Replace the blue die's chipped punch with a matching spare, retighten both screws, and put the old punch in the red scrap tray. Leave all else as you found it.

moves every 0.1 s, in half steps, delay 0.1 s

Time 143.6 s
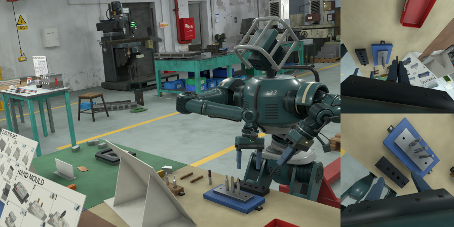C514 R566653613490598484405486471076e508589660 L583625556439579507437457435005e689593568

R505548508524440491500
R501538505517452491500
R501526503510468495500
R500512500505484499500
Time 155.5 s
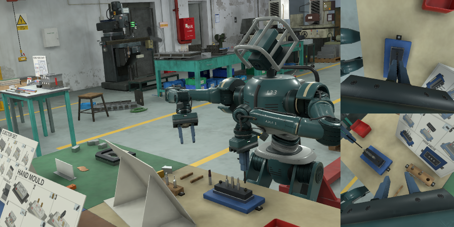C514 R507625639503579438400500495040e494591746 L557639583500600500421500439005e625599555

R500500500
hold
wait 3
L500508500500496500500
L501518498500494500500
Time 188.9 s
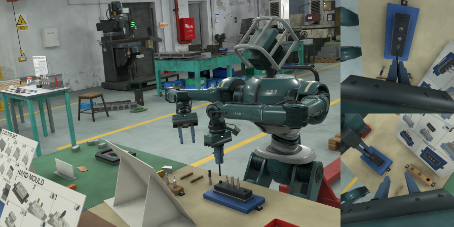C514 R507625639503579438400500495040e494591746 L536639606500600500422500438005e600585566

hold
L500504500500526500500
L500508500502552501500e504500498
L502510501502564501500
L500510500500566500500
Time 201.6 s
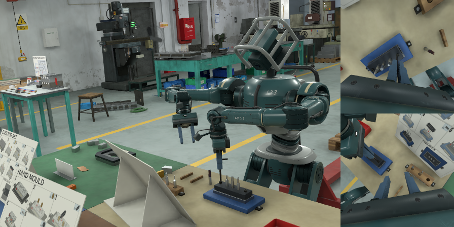C514 R507625639503579438400500495040e494591746 L536645606500600500485500599005e600587566

L500500500500390500500
L502502501500392500500e499492502
L500500500500392500500
L500498500500390500500
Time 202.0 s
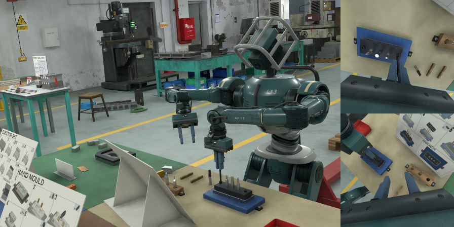C514 R507625639503579438400500495040e494591746 L536645606500600500418500557005e600586566

L500498500500390500500
L500500500499398502500
L500502500499436502500e500496500
L500504500
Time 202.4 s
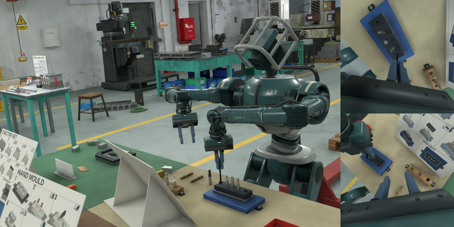C514 R507625639503579438400500495040e494591746 L536645606500600500401500485005e600585566

L500506500
L500510500
L501508498500500500500
hold
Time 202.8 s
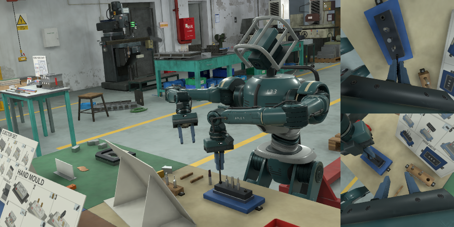C514 R507625639503579438400500495040e494591746 L536646606500600500402500482005e600586566

hold
L500500500500544500500
L500500500499590497500
L500500500499608497500e496502502
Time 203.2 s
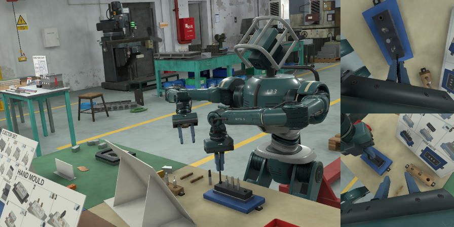C514 R507625639503579438400500495040e494591746 L536646606499600500400499494005e600586566

L500500500500610500500
L500500500500612500500
L500500500498612499500e496502502
L499500502499610497500
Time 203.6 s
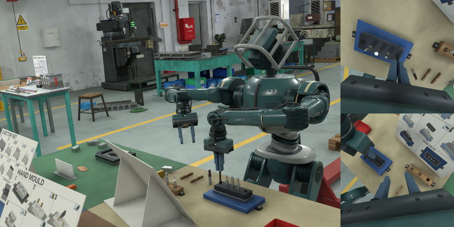C514 R507625639503579438400500495040e494591746 L536646606499600500434499575005e600588566

L499500502499610497500e496500502
L502500501500610500500
L502500501500610500500
L502500501501610498500e500502500
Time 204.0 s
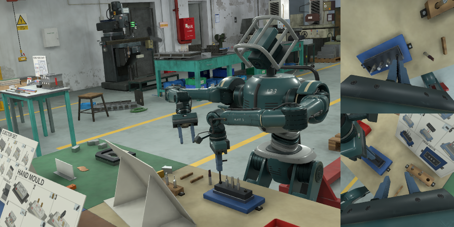C514 R507625639503579438400500495040e494591746 L536646606499600500510500599005e600589566

L502500501499610497500
L502500501498610499500
L502500501500612500500e500502500
L502500501501610498500
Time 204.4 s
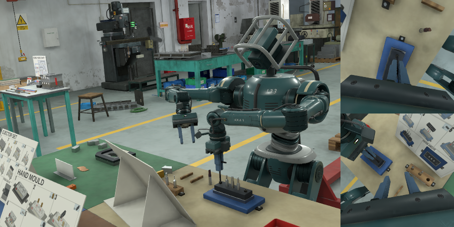C514 R507625639503579438400500495040e494591746 L536646607500600500580501561005e600589566

L502500501501610498500
L502500501498610499500e500500500
L503500499500612500500
L503500499500610500500
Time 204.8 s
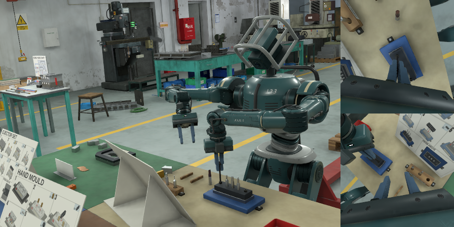C514 R507625639503579438400500495040e494590746 L536646607500600500599500483005e600589566

L503500499501610498500
Re502500501 L503500499499610497500e500496500
L503500499499610497500
L501500498500610500500
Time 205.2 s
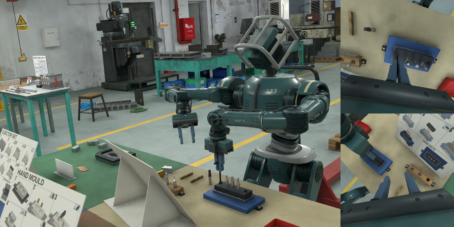C514 R507625639503579438400500495040e494590746 L536646607500600500555500416005e600590566

L501500498501612498500
L501500498501610498500e500498500
L501498498498602499500
L502494501500558500500
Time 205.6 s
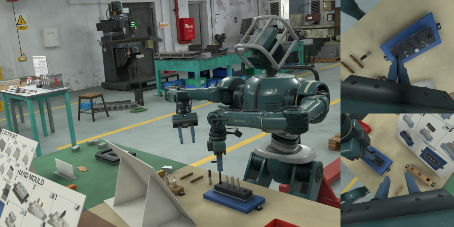C514 R507625639503579438400500495040e494590746 L536646606500600500477500403005e600590566

L500488500500502500500
L500488500500448500500
L500494500500410500500e499490502
L500498500500394500500
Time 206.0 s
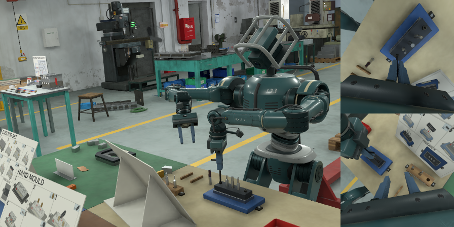C514 R507625639503579438400500495040e494591746 L537645606500600500487500401005e600589566

L500500500500392500500
L500498500500392500500
L498500499500392500500e496496502
L498500499500392500500
